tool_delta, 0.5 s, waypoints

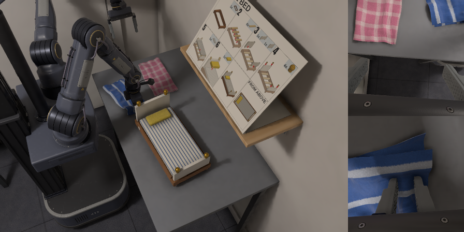R -175 1245 975, 0 100 0, 41 0 -91, 23. L -239 1084 1320, 19 88 -43, -91 0 -41, 110. Base. Camera 2019, 1 81 59, 100 -1 0

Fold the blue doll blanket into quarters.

R499505501500500500515 L500500500 B500500500
